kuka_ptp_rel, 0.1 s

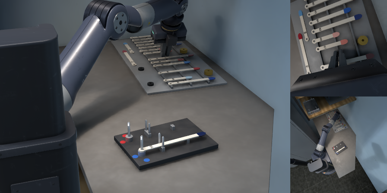R joints 53 64 26 20 75 -54, 542 -524 804, 42 -1 -91, -3 -100 0, 6. Torso joints 293. Base. Camera -954 25 1402, 86 -27 -43, -31 -95 -1

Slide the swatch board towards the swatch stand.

PTP_REL {A1 0.01, A2 -0.53, A3 1.03, A4 0.05, A5 -0.46, A6 -0.19}
GRIP(0.0)
